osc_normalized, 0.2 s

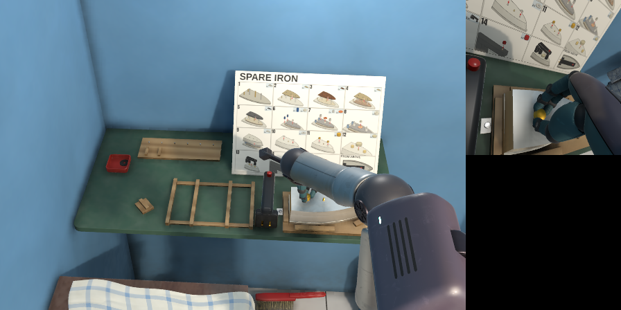R 454 -208 921, 0 1 -100, 26 -97 -1, 9, tips 14 34 124, 24 57 125, 6 59 125, -10 43 56, -22 42 51. Base. Camera -202 623 2014, 56 -48 -67, -66 -75 0

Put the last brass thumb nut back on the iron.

[0.002, 0.002, 0.000, 0.000, -0.011, -0.617, 1.00, 0.000, 0.000, 0.000, 0.000, 0.000, 0.000, 0.000, 0.000, 0.000, 0.000, 0.000, 0.000, 0.000, 0.000, 0.000, 0.000, 0.000, 0.000]
